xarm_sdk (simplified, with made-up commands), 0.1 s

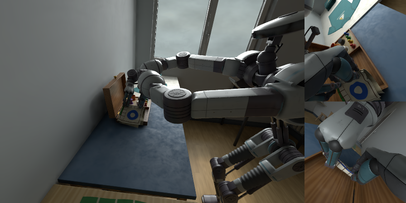R 860 -216 891, 15 34 -93, -6 94 34, 0, tips 22 43 154, 31 64 155, 6 63 156. L 751 -220 887, 16 34 -93, -6 94 34, 0, tips 20 -43 155, 30 -62 155, 5 -64 156. Base. Camera 626 728 1401, 4 -90 -44, -99 -8 7
right.set_servo_cartesian([859.5, -215.6, 891.3, 160.0, 9.4, -179.8])
right.set_gripper_position(3)
right.move_thumb(22.0, 42.9, 153.9)
right.move_index(30.8, 64.1, 155.3)
right.move_middle(5.9, 63.4, 155.6)
left.set_servo_cartesian([751.5, -219.9, 887.3, 160.0, 9.6, 179.9])
left.set_gripper_position(0)
left.move_thumb(20.3, -42.8, 154.5)
left.move_index(29.8, -62.2, 154.8)
left.move_middle(5.0, -63.8, 155.6)
base.move(0.0, 0.0, 0.0)

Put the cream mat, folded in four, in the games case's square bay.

right.set_servo_cartesian([861.2, -251.1, 865.9, 157.0, 9.6, -179.7])
right.set_gripper_position(0)
right.move_thumb(22.9, 62.4, 146.9)
right.move_index(29.6, 51.4, 150.4)
right.move_middle(6.3, 56.4, 151.7)
left.set_servo_cartesian([749.7, -256.1, 862.4, 156.7, 10.0, 179.9])
left.move_thumb(23.6, -65.0, 147.4)
left.move_index(29.0, -50.0, 150.1)
left.move_middle(6.0, -54.9, 151.6)
base.move(0.1, 0.0, 0.0)
